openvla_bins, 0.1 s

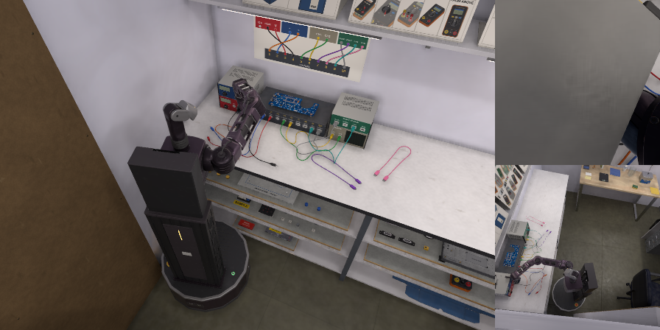R -44 -318 1960, -45 21 87, 72 67 20, 6, tips 10 27 105, 18 46 107, 5 46 107, -11 40 103, -23 40 92. Base. Camera 2125, -3 -65 -76

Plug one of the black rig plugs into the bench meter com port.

128 128 128 128 128 128 0 128 128 128 128 128 128 128 128 128 128 128 128 128 128 128 128 128 128
